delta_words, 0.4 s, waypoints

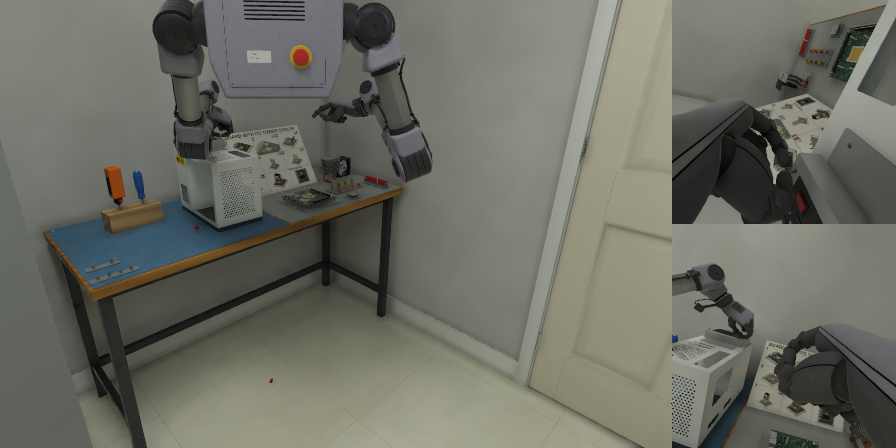R -35 243 1465, -61 79 7, -53 -47 71, 0, tips 33 78 95, 26 110 121, 5 40 64, -11 38 58, -27 36 55. L -452 312 1643, -24 84 48, -84 6 -53, 0, tips 15 -35 109, 21 -53 110, 5 -44 70, -11 -40 63, -27 -38 56. Base. Camera 1353, 0 38 92, 100 -1 0

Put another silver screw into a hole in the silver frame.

R down 1t500500500i500500500m500500500r500500500l500499501 L left 1 down 2 away 1t500498500i500502499m500500500r500500500l500500500 B500500500
